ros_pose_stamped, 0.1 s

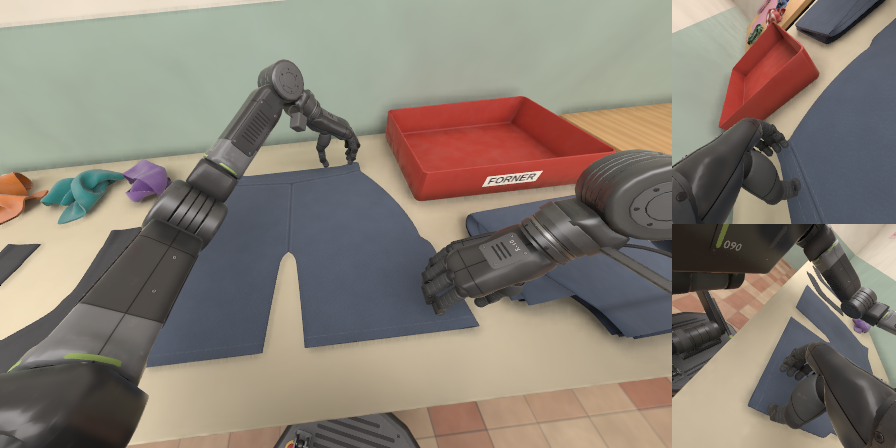R 370 -112 50, 0 0 -100, -33 94 0, 50, tips 15 15 124, 21 79 126, 4 79 125, -12 80 122, -28 82 109. L 701 160 56, 8 4 -100, -43 90 0, 49, tips 15 -15 124, 21 -79 126, 4 -79 125, -12 -80 122, -28 -82 109. Base. Head 14 35. Camera 202 21 400, 62 20 -76, 24 -97 -6
right_pose: {position: {x: 0.3699, y: -0.1116, z: 0.0503}, orientation: {x: 0.166, y: -0.986, z: 0.001, w: 0.002}}
right_gripper: {position: 0.0496}
right_thumb: {thumb_x: 0.0152, thumb_y: 0.0146, thumb_z: 0.1242}
right_index: {index_x: 0.0209, index_y: 0.0790, index_z: 0.1255}
right_middle: {middle_x: 0.0041, middle_y: 0.0794, middle_z: 0.1253}
right_ring: {ring_x: -0.0124, ring_y: 0.0800, ring_z: 0.1217}
right_little: {little_x: -0.0280, little_y: 0.0815, little_z: 0.1091}
left_pose: {position: {x: 0.7012, y: 0.1603, z: 0.0563}, orientation: {x: -0.221, y: 0.974, z: 0.010, w: 0.044}}
left_gripper: {position: 0.0491}
left_thumb: {thumb_x: 0.0153, thumb_y: -0.0150, thumb_z: 0.1242}
left_index: {index_x: 0.0209, index_y: -0.0790, index_z: 0.1255}
left_middle: {middle_x: 0.0042, middle_y: -0.0791, middle_z: 0.1251}
left_ring: {ring_x: -0.0123, ring_y: -0.0801, ring_z: 0.1216}
left_little: {little_x: -0.0277, little_y: -0.0815, little_z: 0.1091}
base: {forward: 0.0000, left: 0.0000, turn_left: 0.000}
head: {pan: 0.249, tilt: 0.619}

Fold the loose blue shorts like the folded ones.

right_pose: {position: {x: 0.3699, y: -0.1111, z: 0.0483}, orientation: {x: 0.167, y: -0.986, z: 0.001, w: -0.002}}
right_thumb: {thumb_x: 0.0153, thumb_y: 0.0149, thumb_z: 0.1243}
right_index: {index_x: 0.0209, index_y: 0.0792, index_z: 0.1255}
right_middle: {middle_x: 0.0041, middle_y: 0.0796, middle_z: 0.1254}
right_ring: {ring_x: -0.0124, ring_y: 0.0795, ring_z: 0.1217}
right_little: {little_x: -0.0280, little_y: 0.0816, little_z: 0.1090}
left_pose: {position: {x: 0.7214, y: 0.1451, z: 0.0489}, orientation: {x: -0.178, y: 0.983, z: 0.010, w: 0.052}}
left_gripper: {position: 0.0494}
left_thumb: {thumb_x: 0.0153, thumb_y: -0.0149, thumb_z: 0.1243}
left_index: {index_x: 0.0209, index_y: -0.0792, index_z: 0.1255}
left_middle: {middle_x: 0.0041, middle_y: -0.0786, middle_z: 0.1248}
left_ring: {ring_x: -0.0124, ring_y: -0.0804, ring_z: 0.1216}
